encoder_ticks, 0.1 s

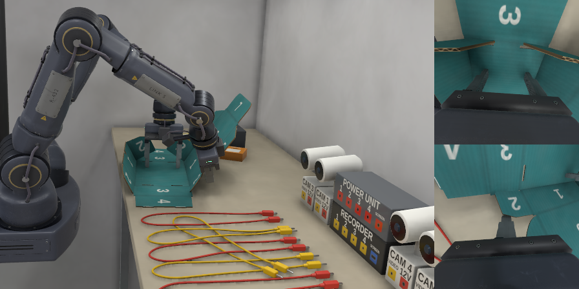R joints -9 22 -12 98 13 46 -10, 512 -169 49, 24 40 -88, -2 91 41, 0. L joints -1 31 29 105 -30 59 -49, 417 60 16, -1 -13 -99, 100 -7 0, 80. Torso joints 402. Base. Camera 234 -1405 466, 22 94 -25, 97 -21 7
1943,2303,1906,3169,2194,2575,1933,0,2034,2396,2374,3239,1707,2714,1496,80,402,0,0,2048

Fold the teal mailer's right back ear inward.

1946,2301,1907,3170,2196,2575,1928,1,2036,2396,2374,3240,1709,2710,1495,80,403,0,0,2048
